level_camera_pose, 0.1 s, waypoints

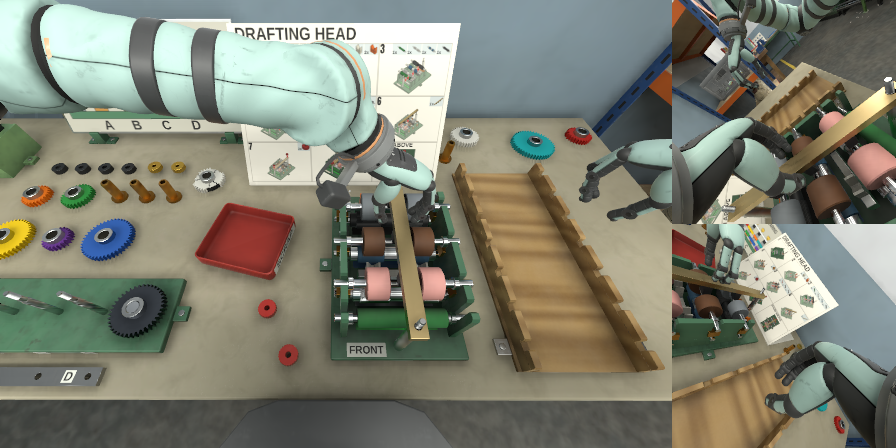R 341 270 216, 0 100 0, -42 0 91, 21, tips 13 22 104, 18 56 105, 3 56 105. L 88 306 223, 3 100 -4, -99 2 -12, 32, tips 13 -17 105, 18 -61 106, 4 -61 106. Base. Head 0 42. Camera 461, 0 83 56, 100 0 0
R585567304500600500458500591021t500500500i500500500m500500500 L522577306503600496401502488032t500500500i500500500m500500500 B500500500 E500500

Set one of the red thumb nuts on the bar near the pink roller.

L512568308503600499422502437033i500501500m500501500 B501500500 E497495
